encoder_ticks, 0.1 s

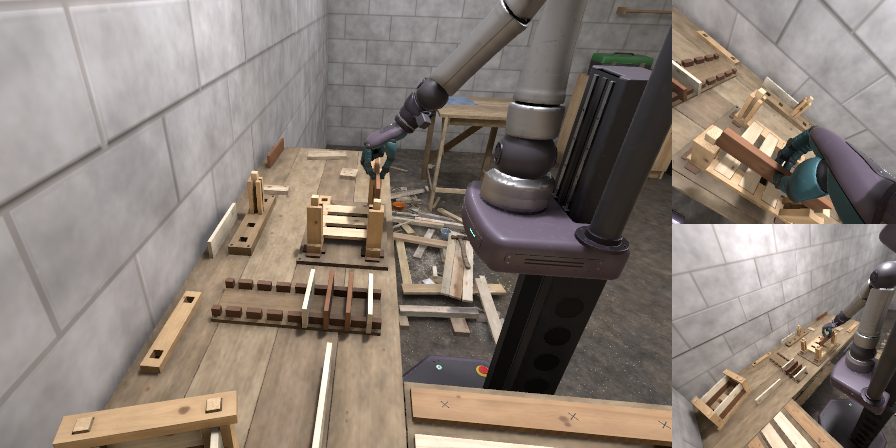R joints 92 6 51 136 61 22 -98, 357 -151 180, 0 0 -100, 100 2 0, 5, tips 15 37 124, 24 57 125, 6 57 125, -11 43 56, -22 42 51. Torso joints 718. Base. Camera 393 834 606, 6 -86 -51, -100 -9 3
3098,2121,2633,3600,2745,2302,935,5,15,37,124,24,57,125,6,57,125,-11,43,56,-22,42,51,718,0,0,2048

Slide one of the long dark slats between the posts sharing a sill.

3095,2183,2648,3611,2790,2233,863,0,16,49,120,23,51,123,6,52,123,-11,43,56,-21,41,51,718,0,0,2048
